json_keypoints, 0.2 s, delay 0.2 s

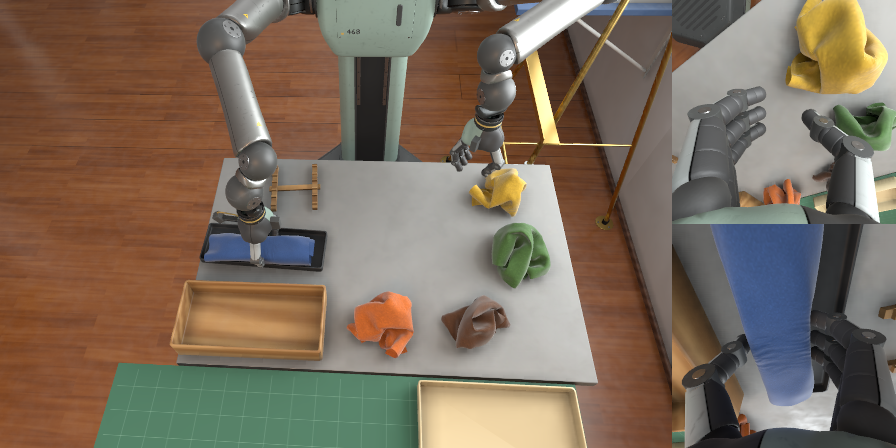R 672 -260 834, -4 0 -100, -100 4 4, 61, tips 0 -44 145, 23 33 147, 0 34 146, -23 36 146. L 476 252 915, 1 1 -100, 57 82 1, 39, tips 0 29 145, 23 -28 147, 0 -28 147, -23 -28 147. Base. Camera 1269 -16 1870, -54 -6 -84, -5 100 -4
{"right": {"points": [675.9, -259.4, 953.6, 712.0, -261.3, 832.2, 631.1, -258.1, 835.1], "thumb": [0.0, -44.4, 144.6], "index": [23.0, 33.3, 146.7], "middle": [0.0, 34.4, 146.5], "ring": [-23.0, 35.5, 146.5]}, "left": {"points": [474.8, 250.2, 1034.5, 492.5, 276.1, 914.9, 458.9, 227.4, 914.1], "thumb": [0.0, 29.2, 144.8], "index": [23.0, -27.7, 146.5], "middle": [0.0, -27.7, 146.7], "ring": [-23.0, -27.8, 146.8]}, "base": [0.0, 0.0, 0.000]}

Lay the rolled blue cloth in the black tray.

{"right": {"points": [660.0, -259.2, 945.4, 688.6, -260.7, 824.2, 622.3, -258.1, 826.7], "thumb": [0.0, -17.3, 139.6], "index": [23.0, 19.2, 143.8], "middle": [0.0, 20.3, 143.5], "ring": [-23.0, 20.5, 143.5]}, "left": {"points": [474.8, 250.4, 1034.4, 492.5, 276.1, 914.8, 459.0, 227.5, 913.9], "thumb": [0.0, 29.4, 144.8], "index": [23.0, -27.8, 146.5], "middle": [0.0, -27.8, 146.7], "ring": [-23.0, -28.0, 146.8]}}
